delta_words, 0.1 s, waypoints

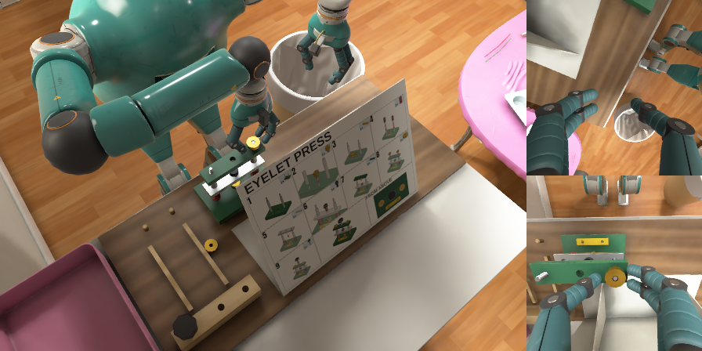R -19 727 511, 1 100 0, 77 0 63, 35, tips 0 -27 146, 12 26 147, -12 25 147. L 137 686 680, 0 100 0, -85 0 52, 46, tips 0 32 145, 12 -31 146, -12 -31 146. Base. Camera 900, 0 86 51, 100 -1 0

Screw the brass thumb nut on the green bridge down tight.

R right 1 up 1 near 1 ccw 53 open 1t500499499i500500500m500499500 L right 0 cw 1 close 1t500499500i500500500m500500500 B500500500
